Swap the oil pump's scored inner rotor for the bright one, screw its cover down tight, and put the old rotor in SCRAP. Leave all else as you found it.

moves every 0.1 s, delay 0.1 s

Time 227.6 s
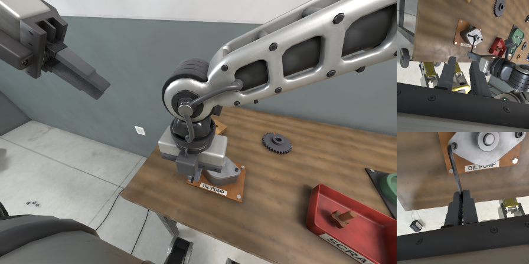C544 R497572292499600500596501473004e562487278 L454529313562578499576439477025e377530276 E519544

hold
R500499500
R500494500
R501487500500499500500
R503484502500492500500
R506484505500484500500
R509489509500471499500
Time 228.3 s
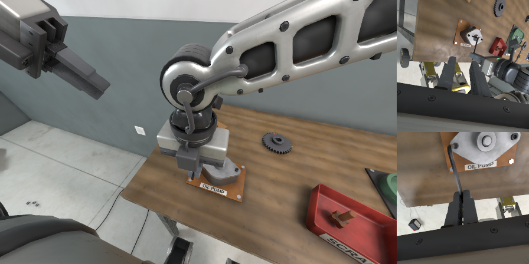C544 R498566292499600500598501482004e565486277 L454529313562578499576439477025e377530276 E519544

R512495513500458499500
R514499514500452500500
R515500514500451500500
R515500514501450500500
R514500514501450500500
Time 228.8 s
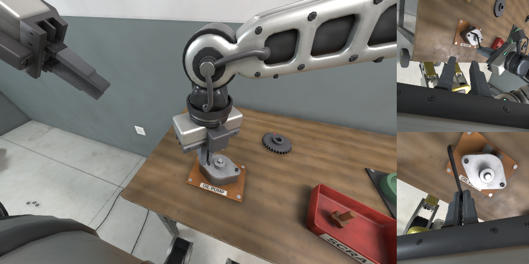C544 R505564299500600500581500558004e574496280 L454529313562578499576439477025e377530276 E519544

R514500514500451500500
R515500515500451499500e511512501
R515500514501450500500e511511500
R514500514501450500500e511512500
R515500514500451500500e509513501
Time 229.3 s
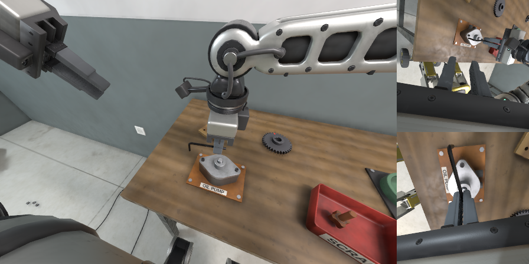C544 R513564307499600500501500600004e581503281 L454529313562578499576439477025e377530276 E519544

R515500514500451499500e509512500
R514500514501450500500e508511500
R514500514501450500500e507510500
R515500515500450500500e506509500
R514501514500451499500
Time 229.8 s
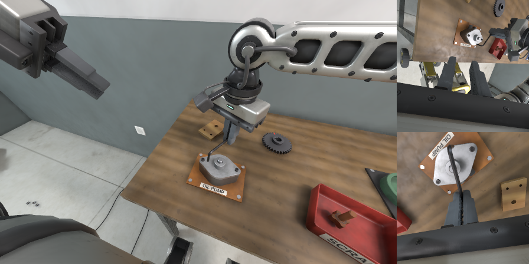C544 R521564315499600500420499561004e585510281 L454529313562578499576439477025e377530276 E519544

R512504511500459499500
R509506509500468500500
R505512505500481500500
R502516502
R500515500
